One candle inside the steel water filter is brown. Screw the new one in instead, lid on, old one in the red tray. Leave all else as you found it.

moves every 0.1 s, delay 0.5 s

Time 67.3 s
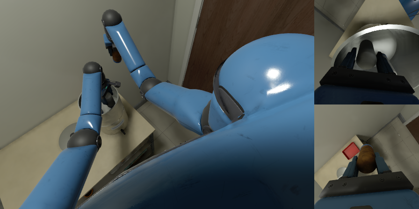C560 R445640408480594528595512528048e498621333 L432679357500600499497499400058e444622278 E463560

L500499500500446500500
L500500499500450500500
L501500499500469500500
hold
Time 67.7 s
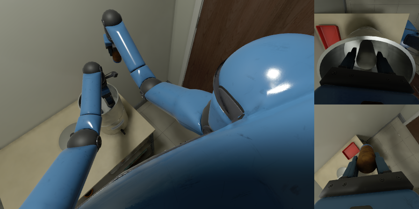C560 R445640408480594528595512528048e498621333 L432679357500600499572500430058e444622278 E463560

hold
L500499500500500500480
hold
L500500499
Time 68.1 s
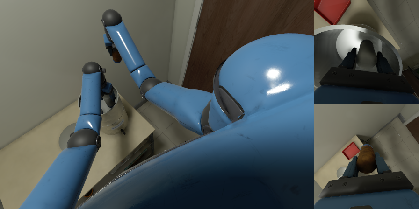C560 R445640408480594528595512528048e498621333 L432679357501600499600499491058e444622278 E463560

L500500499
hold
hold
hold
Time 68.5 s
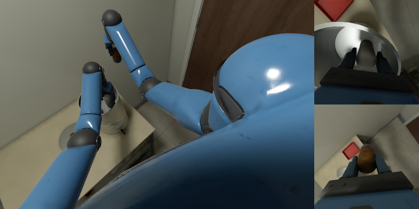C560 R445640408480594528595512528048e498621333 L432679357501600499600499493058e444622278 E463560

hold
L500499499500523500500
L500499499500547500500
L500499499500554500500
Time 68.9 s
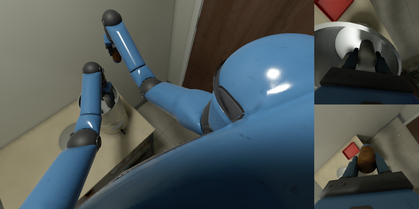C560 R445640408480594528595512528048e498621333 L432679357500600499600500493048e444622278 E463560

L501499499500554500500
L501499499500554500500
L501499499500554500500
L501499499500554500500
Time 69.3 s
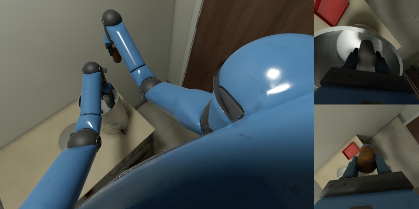C560 R445640408480594528595512528048e498621333 L432679357500600499591500458048e444622278 E463560

L501499499500554500500
L500499499500554500500
L500499499500554500500
L501499499500554500500
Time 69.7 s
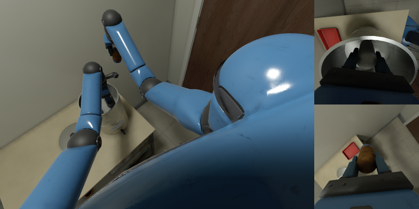C560 R445640408480594528595512528048e498621333 L432679357500600499530500405048e444622278 E463560

L501499499500554500500
L501499499500555500500
L501499499500555500500
L501499499500554500500
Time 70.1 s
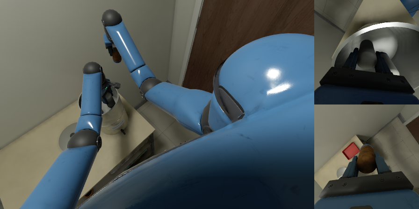C560 R445640408480594528595512528048e498621333 L432679357499600500450500413048e444623278 E463560

L500499499500554500500
L500499499500554500500
L500499499500554500500
L500499499500554500500
